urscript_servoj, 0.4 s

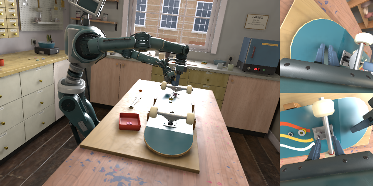R joints 104 33 -114 61 -71 82 47, 590 -271 148, -1 0 -100, 38 93 0, 33. L joints 74 -12 -79 32 -94 43 -149, 641 -170 70, 35 -60 -72, -20 -80 57, 12. Torso joints 417. Base. Camera 48 -1445 492, 24 91 -32, 97 -22 10
servoj([1.8176, 0.5703, -1.9858, 1.0734, -1.2444, 1.4394, 0.8253]) # right
rq_move(179) # right
servoj([1.2974, -0.2096, -1.3775, 0.5585, -1.6349, 0.7492, -2.6091]) # left
rq_move(228) # left
set_torso([0.417])
set_base([0.000, 0.000, 0.0000])

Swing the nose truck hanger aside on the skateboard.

servoj([1.8041, 0.5456, -1.9860, 1.0434, -1.2418, 1.4332, 0.8674]) # right
servoj([1.2943, -0.2167, -1.3748, 0.5429, -1.6305, 0.7505, -2.6208]) # left
rq_move(227) # left
